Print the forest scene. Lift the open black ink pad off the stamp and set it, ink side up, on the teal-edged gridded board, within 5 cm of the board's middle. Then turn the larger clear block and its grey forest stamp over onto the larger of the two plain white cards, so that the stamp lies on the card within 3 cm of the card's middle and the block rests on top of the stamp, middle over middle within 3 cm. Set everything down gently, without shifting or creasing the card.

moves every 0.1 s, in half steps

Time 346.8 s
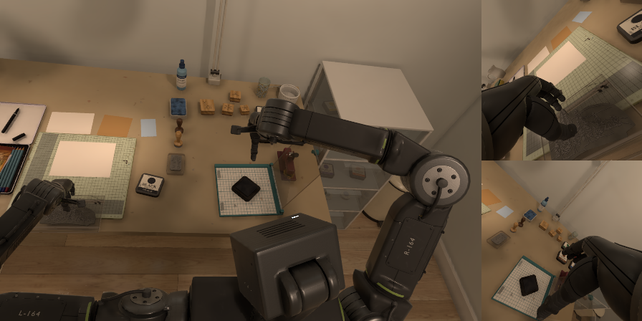C550 R539653391500600500497500600081t513490603i518589604m503590605r489590602l476588586e611605339 L418726378498600500516501401034t513482605i518431605m504441606r490439602l476439592e415663284

L499492445543518500500t500497500i500511500m500503500r500503500l500503500e513442421
L499496444543518496500t500500499i500501500
L499500444542520493500t500491498i500503499m500503499
L499504445542520493500t500498500i500505500m500500499
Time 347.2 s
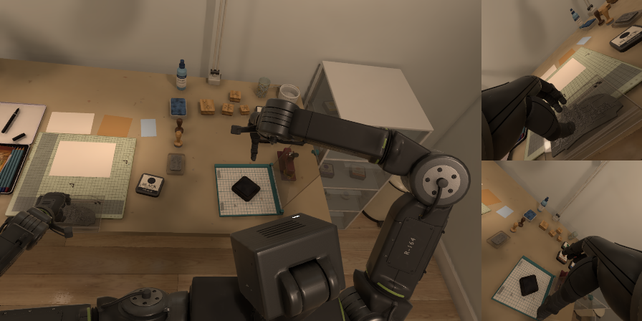C550 R539653391500600500497500600081t513490603i518589604m503590605r489590602l476588586e611605339 L417725370501597526505526403025t513477604i518436605m504443605r490442602l476440592e417654272

L498508447542518493500t500497499i500505499m500501499
L499512450544516494500t501491498i500508499m500503499
L500516452544514494500t500502501i500502500m500499501
L502518458545510495500t500498500i500502500m499500500
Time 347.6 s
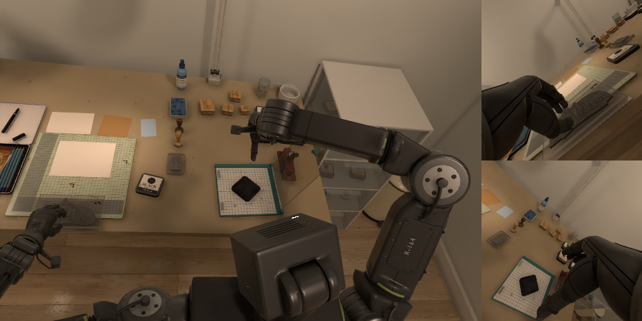C550 R539653391500600500497500600081t513490603i518589604m503590605r489590602l476588586e611605339 L417727362507587549498549413018t513474604i518443605m504444605r490442602l476441592e419658261

L501520461546504498500t499506502i500499501m500498501
L502522468546498499500m500499500
Re498500499 L500522474545494501500e506556485
L502524479544490503500t500502500e502550496
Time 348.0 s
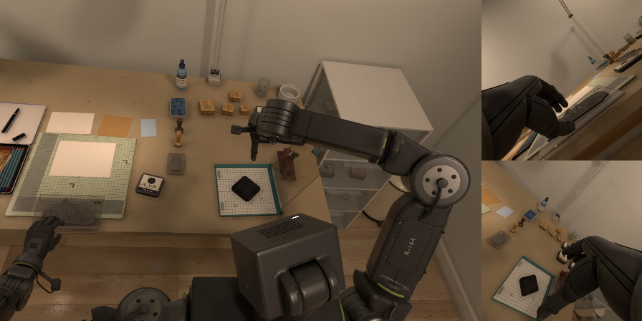C550 R539653391500600500497500600081t513490603i518589604m503590605r489590602l476588586e611605339 L417730358507570571498571430023t512478605i518442606m504443605r490442602l476441592e421666256

Re495496496 L502524484544486503500e495544517
L501524487542482504500e486530540
L501520492536482506500e475510572
L499522497526486506500e470496594
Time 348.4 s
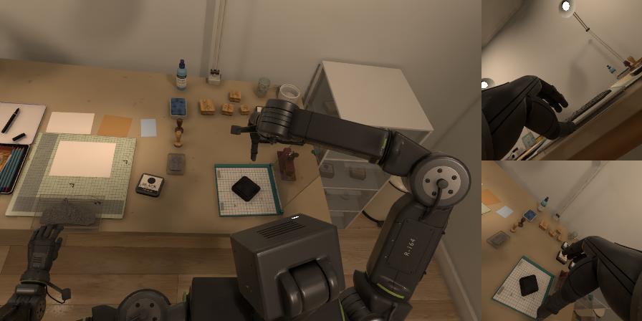C550 R539653391500600500497500600081t513490603i518589604m503590605r489590602l476588586e611605338 L417733356498552586502586448024t512479605i518442606m504442605r490442602l476441592e419672262

L500522504516490504500e473492597
L501520509508494501500
L502518510
hold
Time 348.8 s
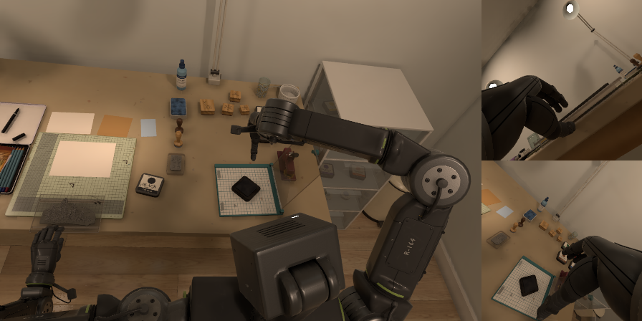C550 R539653391500600500497500600081t513490603i518589604m503590605r489590602l476588586e611605338 L416737358495547588503588453024t512479605i518442606m504442605r490442602l476441592e416671275

L503504503
hold
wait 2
L501498503
L501498507
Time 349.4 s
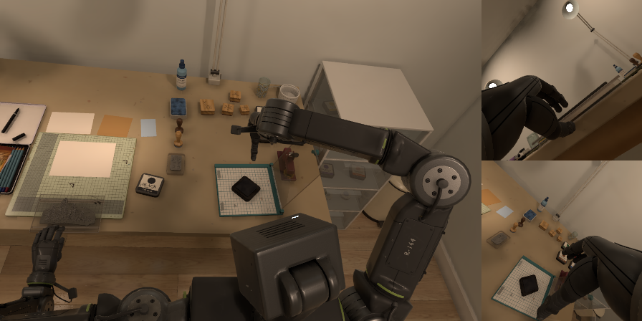C550 R539653391500600500497500600081t513490603i518589604m503590605r489590602l476588586e611605338 L416737358495547588503588453024t512479605i518442606m504442605r490442602l476441592e415672277

L501498513500498500500
L501498518
L501496520
L501494518e496500520
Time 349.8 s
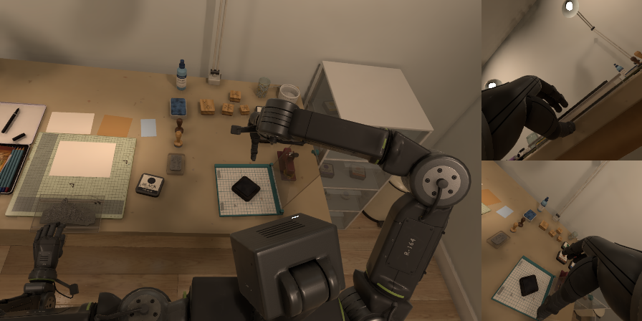C550 R539653391500600500497500600081t513490603i518589604m503590605r489590602l476588586e611605338 L416738361494547588503588453024t512479605i518442606m504442605r490442602l476441592e415672279

L502492512e497498514
L502490505t500497500i500504500m500502500r500502500l500503500
L501490503t500494500i500506500m500505500r500504500l500505500
L502488501i500506500r500505500l501506500
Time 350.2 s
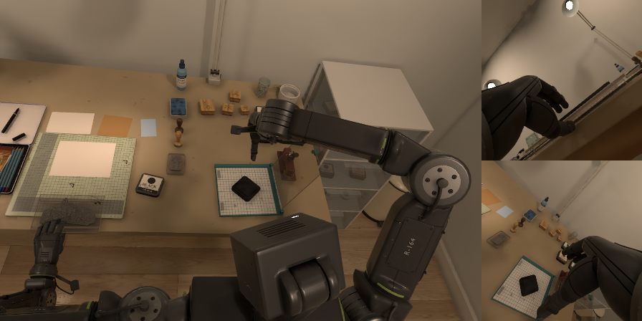C550 R539653391500600500497500600081t513490603i518589604m503590605r489590602l476588586e611605338 L416736363494547588503588453020t512477605i518446606m504444605r490444602l476443592e415671280

Lt500500499i500507500m500505500r500504500l501506500
L502492501t500502500i500506500m500505500r500505500l500506500
Li500507500m500505500r500504500l500506500
Li500507499m500505500r500505500l500506500e497498507
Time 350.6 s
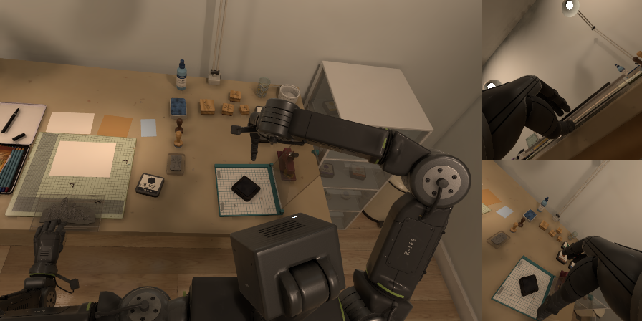C550 R539653391500600500497500600081t513490603i518589604m503590605r489590602l476588586e611605338 L416735363494547588504588453014t512478605i518452606m504450605r490449602l477450592e415671279

L502496501m500505500r500505500l500506500
Lm500505500r500505500
Lt501496499m500500499r500506500l500504500
L500496500t501487497i499504499m500501499r500507500l500503500
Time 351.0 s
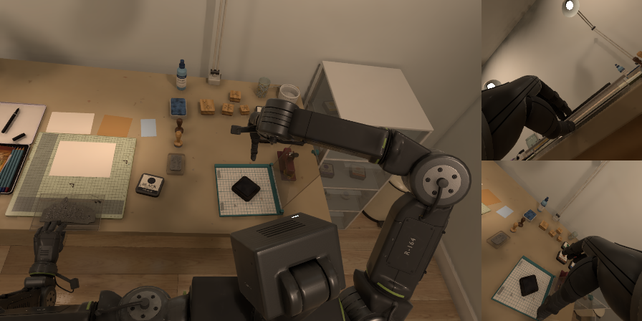C550 R539653391500600500497500600081t513490603i518589604m503590605r489590602l476588586e611604338 L416735364494547588503588453008t512478605i518458605m504456605r490456602l476457592e415670280

Lt502477493i499510496m500503498r500505500
Lt504469486i498516492m500507497
Lt504471486i498518490m500506497r501506497
Lt504470485i497519490m501507497r502507496l501501500
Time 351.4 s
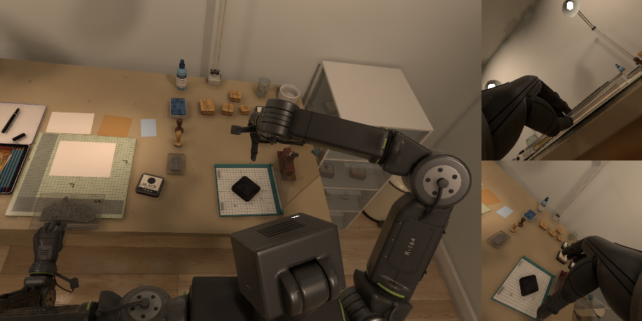C550 R539653391500600500497500600081t513490603i518589604m503590605r489590602l476588586e611604338 L416735364494547588503588453001t513471604i518459605m503457604r489459603l476459592e415670280

hold
hold
L503486499500500500500r501505497
L503470499
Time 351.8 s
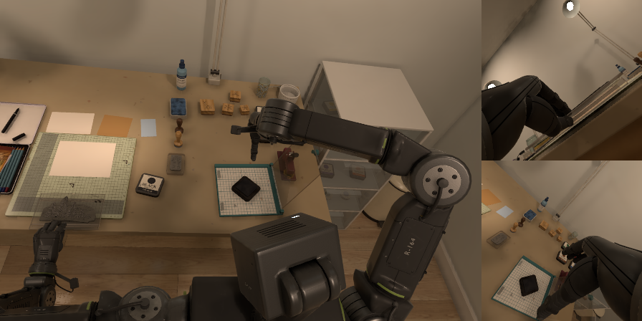C550 R539653391500600500497500600081t513490603i518589604m503590605r489590602l476588586e611604338 L416734364494546588503589454001t513471604i518459605m505458604r490459602l477460592e415670280

L502446501502500501500
L504430502e507474447
L501420503504500500500
L501418503t503472486i498520489m499506496
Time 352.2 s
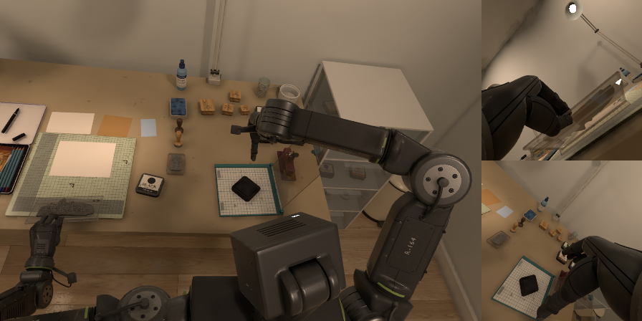C550 R539653391500600500497500600081t513490603i518589604m503590605r489590602l476588586e611604338 L416724364494546589503589454000t514469603i518458605m505458604r490459602l477460592e416666271

L501430503504500500500t503473487m499507496l500502499
L502444501t502475488i497523488
L503464499
hold
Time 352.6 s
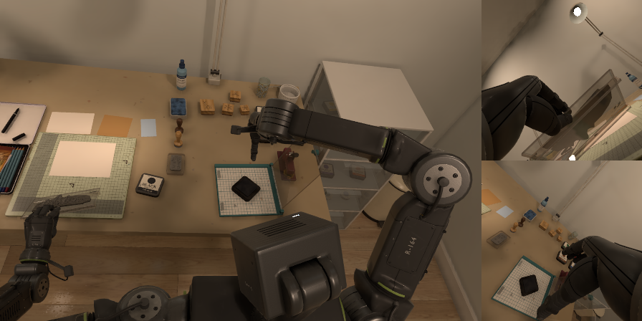C550 R539653391500600500497500600081t513490603i518589604m503590605r489590602l476588586e611604338 L416714365494545589503590456000t514468603i518457606m503459604r490460601l477461591e418663264

L503492499502500501500
hold
hold
hold
R504500491498496506500t500505501i500495501m500494500r500495500l500496502 L502492496501502498500
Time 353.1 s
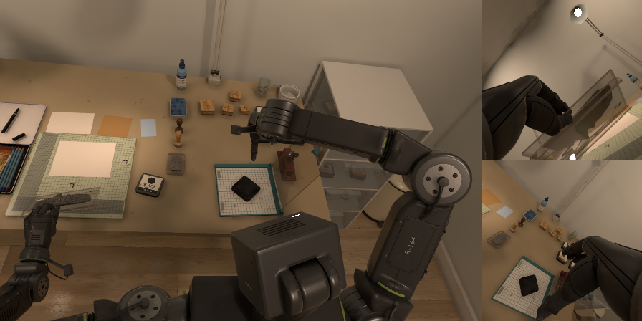C550 R539653391500600500497500600081t513490603i518589604m503589605r489590602l476588586e611604338 L416714365494544590503590456000t514468603i518458606m503459604r490461601l477461591e418663264

R505502483495490513500t500511501i500489501m500489500r500489500l500492504 L503486497500504496500t501475488i497523487r500503499
R507504473489484521500t500511501i500487501m500488500r500488500l500492504 L505478498499506493500
R507506466486480529500t500512500i500489500m500488500r500488500l500494503 L507472499498508490500
R506508464484476533500t500511500i500489500m500488500r500488500l501492502 L510468498495510487500
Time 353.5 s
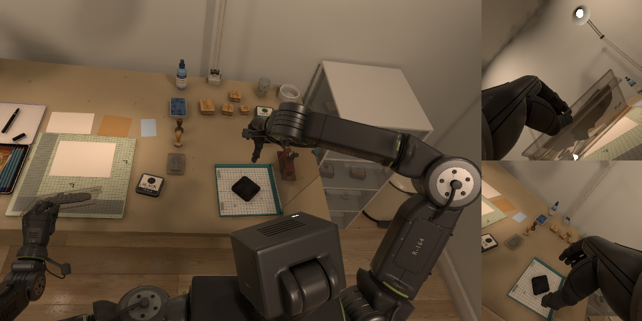C550 R539654387488599494487505599057t513504605i518574606m503574605r490575602l476579590e618607339 L417711365499546589506589455000t514468603i518457606m503459604r490461602l477461591e419662262

R506510464484474534500t500512500i500489500m500488500r500488500l501490502 L513466499495510485500
R504510465483474536500t500512500i500489500m500488500r500488500l500489501 L518464499496512483500t500476488m501507495r501504498
R503510467482476538500t500511500i500490500m500489500r500489500l500488500 L522464500496514483500
R502512468484476539500t500508500i500494500m500495500r500495500l500490500 L524462499494514482500
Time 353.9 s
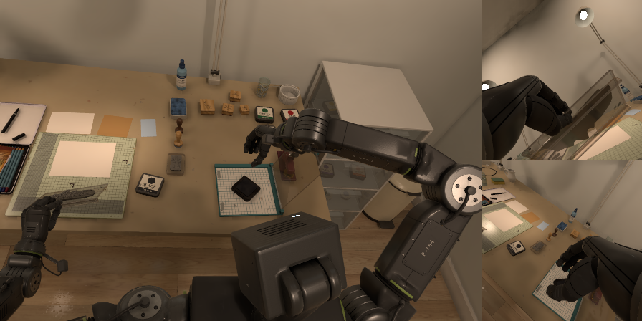C550 R539655381469593481471509595030t513518605i518560606m503560605r490560602l477564592e630615341 L420705365510548587511586451000t514468603i518458606m504459604r490461602l477461591e420659258

R502514468484476539500t500503500i500496500m500496500r500497500l500496500 L529462499492514482500
R499516471485478541500i500497500m500499500l500498500 L533460498493516480500
R498516473485480541500t501506498i500495499m500497499 L537460500494516478500
R495518474485482541500t500501500i500500499m500499500r500499500e544564508 L540460502494518478500
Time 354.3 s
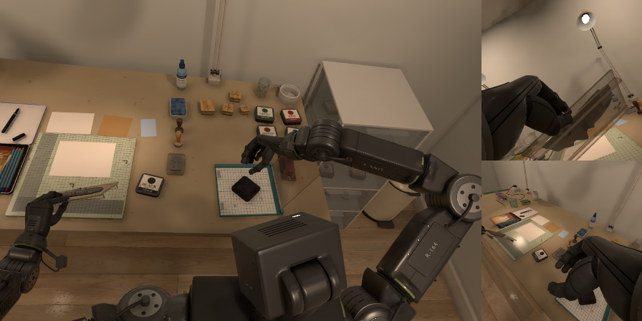C550 R537658376452582469457509590021t513522604i518555605m503557605r490559602l477560592e640625344 L426699365524550583516582446000t514468603i518458606m504459604r490461602l477461591e422656256

R495520476485482541500i500501500e540566508 L545458501493518475500
R491522479486484544500m500501500e535568510 L549456501491520475500
R491522481488486545500 L552454500492520473500t499476489i497524487r500503499
R488524482488490545500 L556456501492520473500
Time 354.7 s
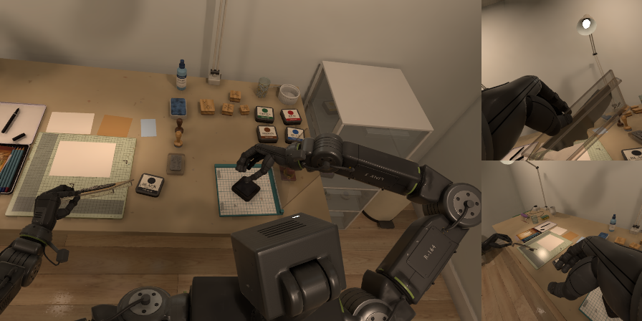C550 R535661372438567459448504585024t513521605i518557605m503558605r490558602l477560592e646636345 L433693365538550578521577440000t514468603i518457606m504459604r490461602l477461591e423653254

R486526486488492545500 L560454501490522472500
R483528489487494547500 L562454502491522470500r501504498
R480530492489496547500 L566454503489524469500
R479532493489500547500 L568454504490524468500
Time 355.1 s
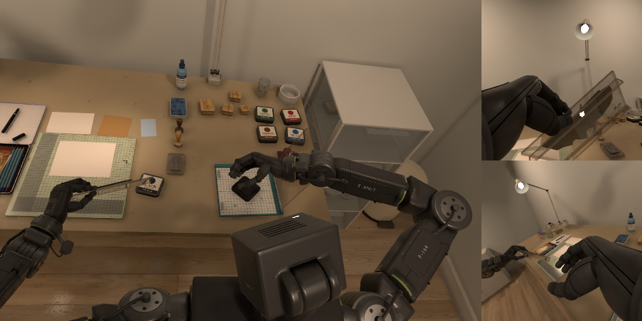C550 R531665370424543452444494583024t513521605i518557605m503558605r490558602l477560592e649650348 L445684366558546567526568431000t513469603i518458605m504459603r489461602l477461591e424648255

R476534496490502546500 L569454505490526468500
R472536499490506546500 L570454503488526467500
R469538502490508546500 L572454504488526467500
R466538508490512546500 L570456503488524467500
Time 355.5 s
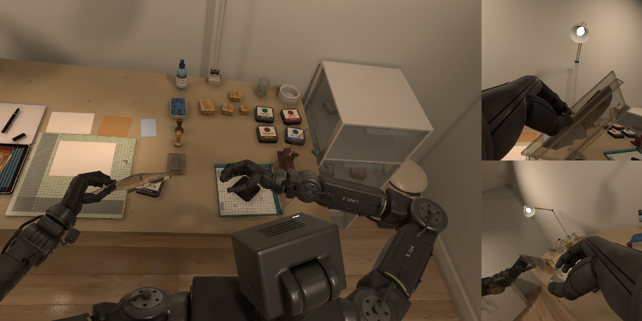C550 R526671370414518452450484585024t513521605i518557605m503558605r490558602l477560592e647666352 L458676367576538554527557422000t513469603i518458605m504459603r489461602l477461591e423645258

R465540512488514545500 L569458505490524468500
R462540514489518543500 L567460506489524469500
R461542516489522543500e447632498 L565462505489524469500
R459542520490524541500e438624492 L559466505488524471500
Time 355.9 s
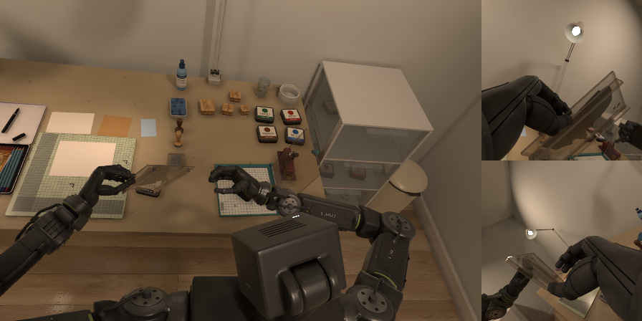C550 R519677374408493461463479591024t513521605i518557605m503558605r490558602l477560592e640688353 L470670367588526540525546415000t513469603i518458605m504459603r489461602l477461591e422645263

R459542522489526537500e434618486 L554468505489522474500
R464534520490522530500e439594486 L546472504491518479500
R472528516492518525500e449570488 L535478504494514482500
R484516508496512516500e466540493 L522486500
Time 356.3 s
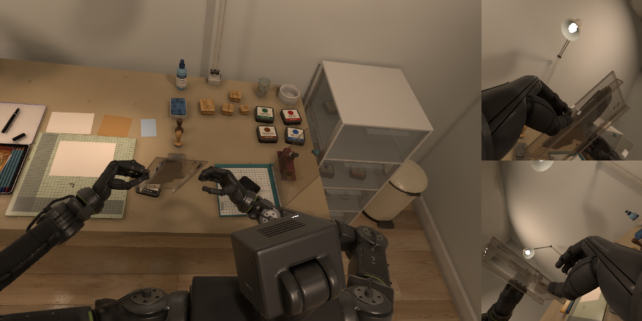C550 R512682378407475473478479595024t513521605i518557605m503558605r490558602l477560592e630705351 L477665368594517529521538410000t513469603i518458605m504459603r489461602l477461591e420646267

Re483518495 Lt499476488i497524486m500506496
hold
hold
hold
L501498498498500499500
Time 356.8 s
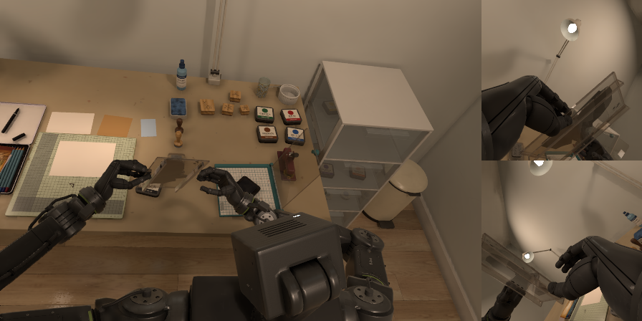C550 R512683378407473475481479596024t513521605i518557605m503558605r490558602l477560592e628707350 L478665368595516528521538410000t513470603i518459605m502459603r489461602l477461591e419647268

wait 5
R503498499
hold
hold
R496496500504496502500
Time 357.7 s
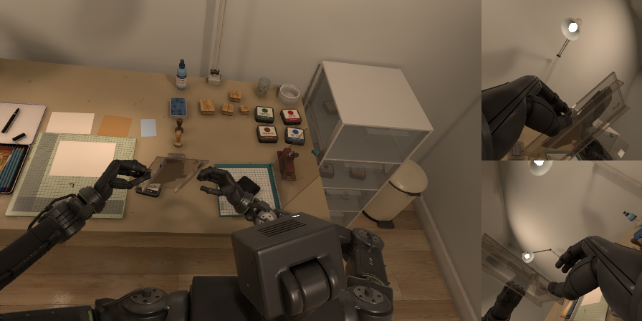C550 R512683378407473475481479596024t513521605i518557605m503558605r490558602l477560592e628707350 L478665368595516528521537410000t513470603i518459605m502459603r489461602l477461591e419646268

R484494502506494502500
R471492501507492503500
R464490498507494503500 Lt498476489i497524486m502506497
R464490494
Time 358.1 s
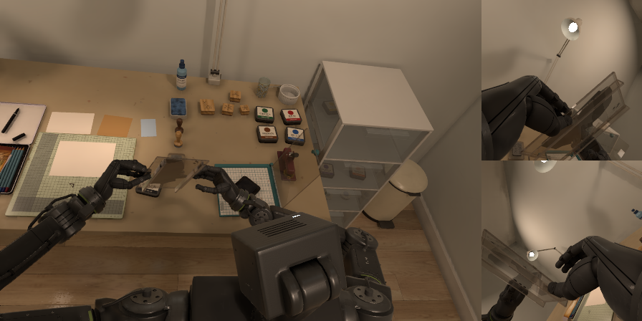C550 R508682379408472471477475594024t513521605i518557605m503558605r490558602l477560592e623709352 L477665368595516528521537410000t513470603i518459605m502459603r489461602l477461591e419646268

R469490492504498500500
R477492497
R487492501
R490492502
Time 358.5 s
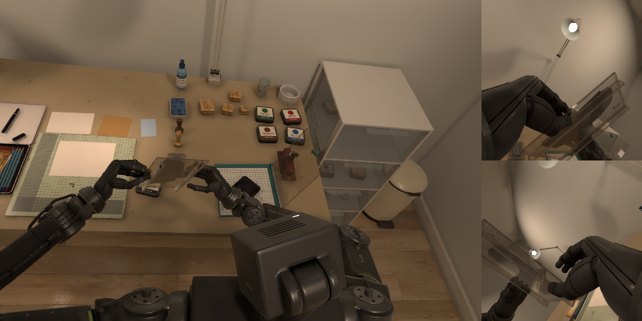C550 R503680378409473469476473593024t513521605i518557605m503558605r490558602l477560592e619709353 L477665368595516528521537410000t512470603i518459605m503459604r489461602l477461591e419646268

R493494501t500504500i500497500m500498500r500497500l500497500
R494494500t500506500i500495500m500496500r500495500l500495500
R495496496i500494500m500496500r500495500l500495500
R499498493t500505500i500494500m500496500r500495500l500495500
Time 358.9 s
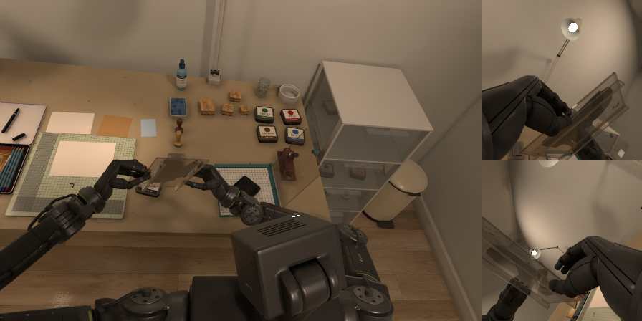C550 R501680378409473469476473593016t513525605i518553606m503555605r490554602l477556592e618709354 L477665368595516528521537410000t512470603i518459605m503459603r489461602l477461591e419646268

R501500492t500505500i500494500m500496500r500495500l500495500
R504500491t500505500i500494500m500496500r500494500l500495500
R504500491t500505500i500494500m500495500r500494500l500494500
R504500491t500505500i500494500m500495501r500494500l500494500
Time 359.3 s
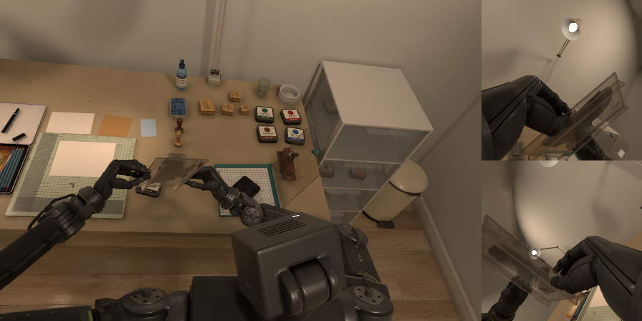C550 R502680377409473469476473593005t512531605i518546606m503550605r489547602l477549592e618709354 L477665368595516528521537410000t512470603i518459605m503459603r489461602l477461591e419646268

R504500491t500506499i500497499m500495500r500495500l500494500
R503500493t500501499i500499499m500495500r500499499
R503500493t501509497i499494498m500498499r500498499l500495500
Rt503523491i499489496m500496498r501497499
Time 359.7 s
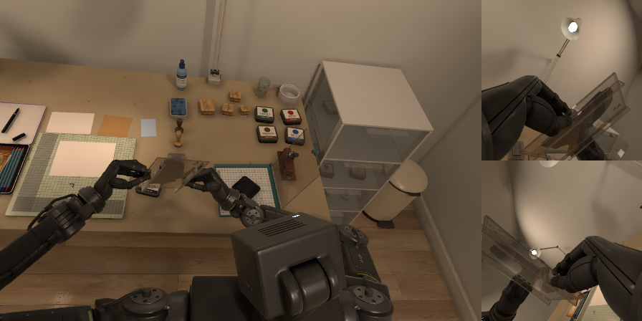C550 R502680376409473469476473593001t512530605i518543606m503544605r489544602l476543592e618709354 L477665368595516528520537409000t512470603i518459605m503459604r489461602l477461591e419646268

Rt505533483i498483492m501494496r501496498 L503498499
Rt505535481i498481491m501493496r501495498
Ri497480490m500492496l501499500
Rl501498499
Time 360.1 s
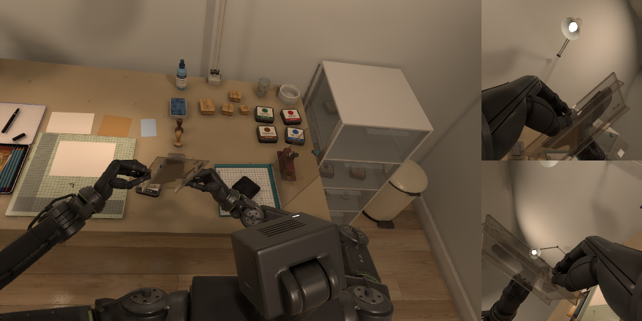C550 R502680376409473469476473593000t513533605i518543606m504544605r490544602l476541592e618709353 L478665368595516528520537409000t512470603i518459605m503460603r489461602l477461591e419646268

Lt499475489i497524485m501505497
Lt499487496i498513494m500502499r500502499
Lt500499500i500499500m499500500r500499500
Lt500501500m499499500l500499500
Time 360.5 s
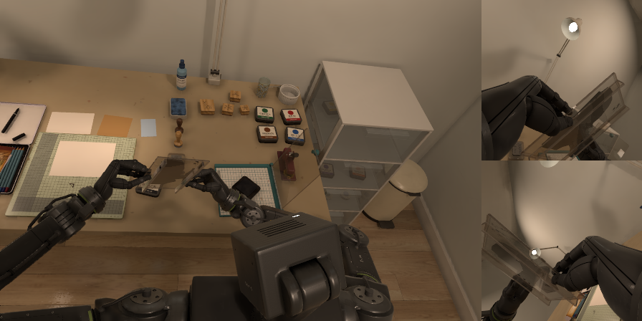C550 R502680376409473469476473593000t512533605i518543606m502544605r490543602l477539591e618709353 L477665368595516528521537409001t513472604i519458606m503459604r489461602l477461591e419646268

Lt500501499i499498500m500498500r500498500l500498500
Lt500502500i500499500m500498500r500497500l499497500
Lt500502500i500498500m500497500r500497500l499497500
Lt500508500i499488500m500489501r500487500l499488501
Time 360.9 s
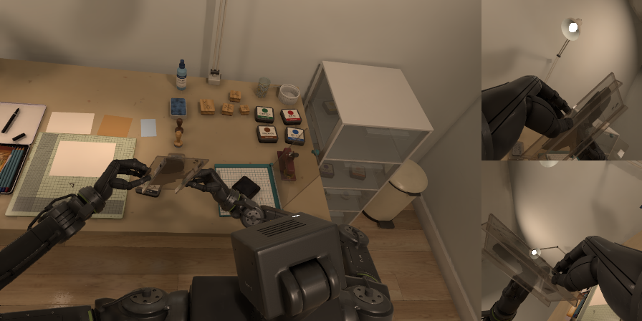C550 R502680376409473469476473593000t512533605i518543606m502544605r490543602l477539591e618709353 L477665368595516528521537410005t512474604i518456605m503456604r489458602l477458591e419646268

Lt500510500m500488501r500489500l499486501
Lt501509501i500491500l500489500
Lt501507501r500494500l501494500
L497498497t501509501i500495500m500494501r500492500l500492500
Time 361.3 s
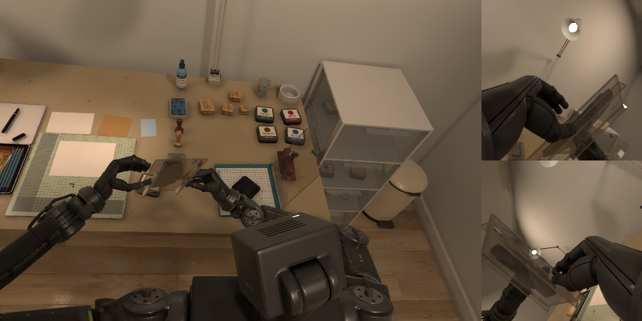C550 R502680376409473469476473593000t513533605i518544606m502544605r490543602l477539591e619709353 L477665368595516528521537410026t513484604i518445605m503445605r489446602l477445592e419646268

L484496491t501514500i500490500m500489501r500490500l500489500
R500498500499502502500i497479489m502493496r501495497 L470496488502498501500t500506500i500494500m500494500r500494500l500493500
R498500504496506505500 L459498485502496501500t500504500i500492500m500492500r500492500l501492500
R496502509492512508500 L460502486504490502500t499505500i500490500m500490500r500488500l501489500
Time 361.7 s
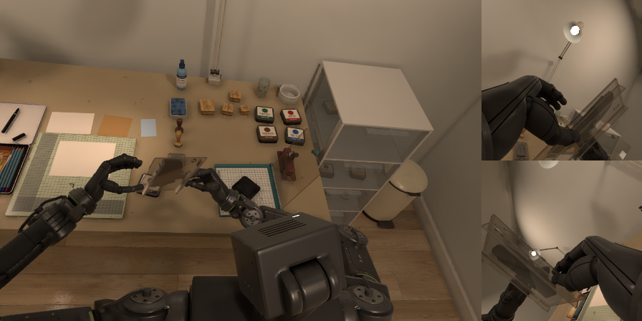C550 R502680377408472471478474594000t513533605i518544606m503544605r490543602l478538591e618709353 L472664367594515530522538410046t513493605i518435606m503435605r489435602l477433592e421644266

R495506517489520511500 L471512492504486500500t500511500i500485500m500485500r500485501l501488499
R491508522488526514500 L484520502506482500500t500515499i500483500m501483500r500483500l500488497
R489512526485530515500 L495526513506480500500t500517496i500485499m501483499r500483500l499486494
R487514527485534515500 L498528521506478500500t500516494i500484495m500483497r500483497l499484491
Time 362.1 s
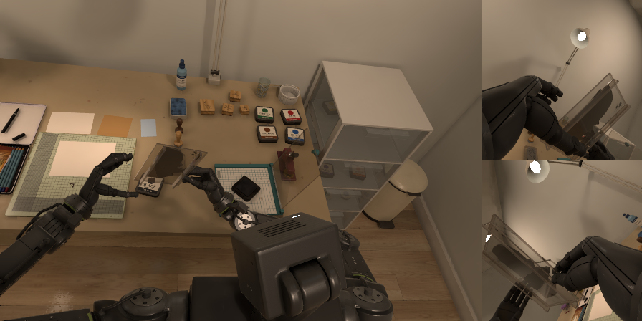C550 R500682381408463487494480598000t513533605i518544606m504544605r490543602l478538591e613713352 L468668368591514540531541414081t513511603i518414605m504414605r489413602l477416588e421645264

R487516527482534517500 L501526529506478502500t501515493i500486494m500486495r500487496l500487492
R486516524482536517500 L503526534506480502500t498508496i500490495m500490496r500491495
R485516526482536517500 L507524540506480502500t500502499m500495497r500495497
R485518526482536517500 L508522544507482503500l500497497
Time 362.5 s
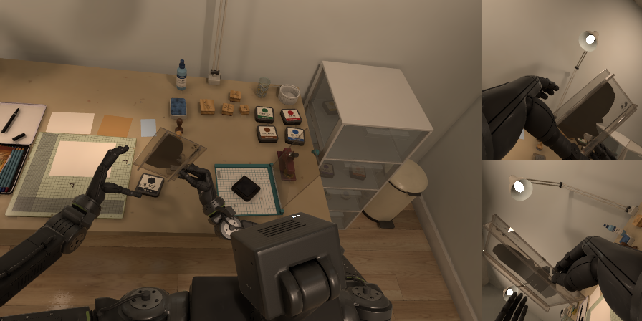C550 R497685387411455510516490598000t513533605i518544606m504544605r490543602l478538591e604720348 L468672374585513551541544420081t512521598i518403600m503402600r489402597l477406581e418653268

R483518525483536515500 L510520550506482502500i500499499
R484518524483534515500 L514518551506482502500
R482520523481536514500 L515516552505482504500l499497498
R482522523481536516500t503533481i497478489r500496498e421514476 L517512553505482504500
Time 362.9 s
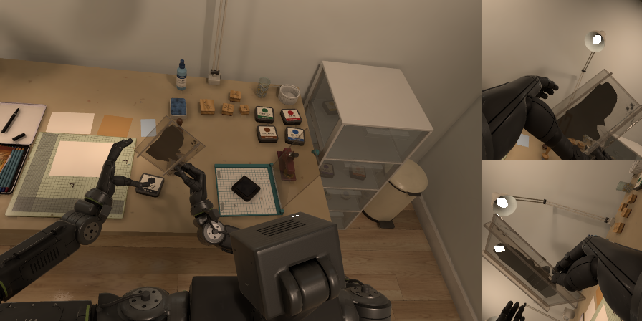C550 R494688392420450532536502593000t513534605i518544606m504544605r490543602l478538591e592724344 L470676384579513560548548426081t513520599i518402599m503401600r489402597l477405581e415660277

R481522525481536516500e421500487 L522508552503482503500l499498498
R482524523481536514500e424488497 L527504550502484505500
R480522522481534514500e425480499 L530500547502484505500
R482522518482532512500e429478499 L529496540502486505500
